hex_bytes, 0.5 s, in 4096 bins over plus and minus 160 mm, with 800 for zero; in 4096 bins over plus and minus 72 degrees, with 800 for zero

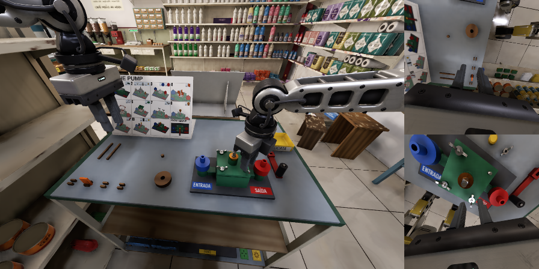R 137 318 266, 0 100 0, 77 0 64, 27. L -224 184 284, 0 100 1, -17 0 -98, 26. Base. Head -3 38. Camera 452, 0 62 79, 100 0 0

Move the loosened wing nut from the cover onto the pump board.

8048008F78007FF7DBC12800800800800800800C2D800800800800800
